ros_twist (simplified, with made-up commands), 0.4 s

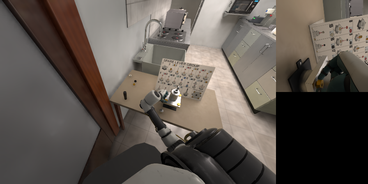R 362 -449 91, -35 -56 -75, 83 -56 4, 6, tips 9 31 124, 17 59 123, 6 45 63, -10 41 57, -22 41 51. Base. Head -29 46. Camera 85 -42 672, 58 -33 -75, -48 -88 2

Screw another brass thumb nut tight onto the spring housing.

twist: {linear: {x: 0.003, y: 0.000, z: 0.001}, angular: {x: 0.01, y: 0.01, z: -0.58}}
gripper: {position: 0.000}
thumb: {thumb_x: 0.005, thumb_y: 0.004, thumb_z: -0.003}
index: {index_x: 0.000, index_y: 0.004, index_z: 0.005}
middle: {middle_x: 0.000, middle_y: 0.000, middle_z: 0.000}
ring: {ring_x: 0.001, ring_y: 0.003, ring_z: -0.004}
little: {little_x: -0.002, little_y: 0.004, little_z: -0.004}
cmd_vel: {linear: {x: 0.000, y: 0.000}, angular: {z: 0.000}}
head: {pan: 0.00, tilt: 0.00}
